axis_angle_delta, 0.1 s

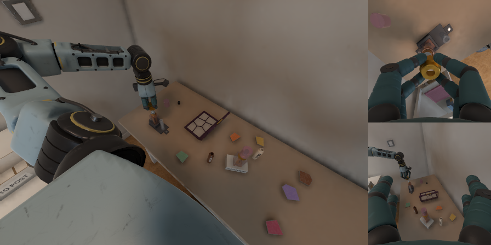R 446 -174 473, 25 95 -17, 96 -27 -11, 112, tips 19 -66 131, 19 66 131, -19 66 131, -19 -66 131. L 334 453 158, 0 0 -100, -63 -78 0, 9, tips 19 13 130, 19 -12 130, -19 -14 131, -19 16 131. Base. Camera 106 49 621, 44 39 -81, 66 -75 0

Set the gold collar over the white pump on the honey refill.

right position: 0.1 0.1 0.0; rotation: -0.62 0.78 -0.08 0.1; thumb: 0.0 0.0 0.0; index: 0.0 0.0 0.0; middle: 0.0 0.0 0.0; ring: 0.0 0.0 0.0
left position: -0.2 0.1 -0.7; rotation: -0.01 0.02 1.00 3.5; gripper: 0.0; thumb: -0.1 -0.5 -0.1; index: 0.1 1.1 -0.5; middle: 0.1 1.1 -0.5; ring: 0.1 -1.2 -0.5
base: 0.0 0.0 0.0
